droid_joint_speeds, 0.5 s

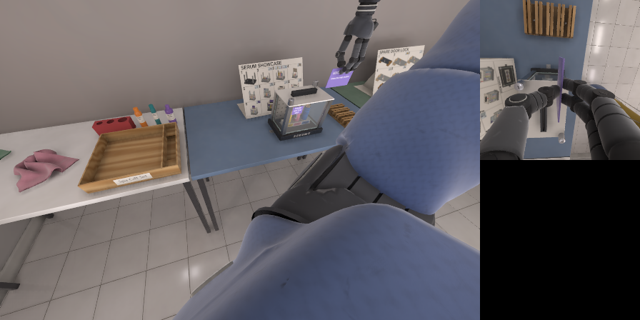R joints 12 136 -45 89 -70 45 -77, 304 -953 324, -7 3 -100, -86 51 8, 0, tips 0 -10 176, 15 10 177, -15 10 178. Torso joints 639. Base. Head -47 48. Camera 106 -67 593, 46 -48 -75, -73 -69 0

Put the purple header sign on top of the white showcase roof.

[-0.15, 0.05, 0.40, 0.15, -0.08, 0.05, 0.31, 1.00, 0.000, 0.000, 0.000, 0.000, 0.000, 0.000, 0.000, 0.000, 0.000, 0.000, 0.000, 0.000, 0.000, 0.00, 0.00]
